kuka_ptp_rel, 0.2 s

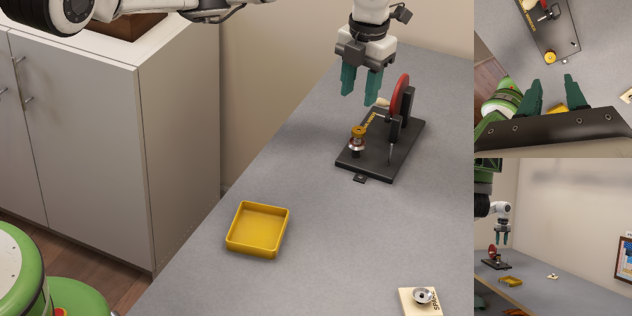R joints 98 -67 -112 87 -65 -109 113, 732 325 178, 0 -1 -100, 95 -33 0, 40. Torso joints 465. Base. Camera 945 -782 914, -29 72 -63, 92 38 1

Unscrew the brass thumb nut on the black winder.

PTP_REL {A1 0.28, A2 0.26, A3 1.18, A4 -4.23, A5 1.44, A6 2.96, A7 12.17}
SET_torso({t1 -1.2})
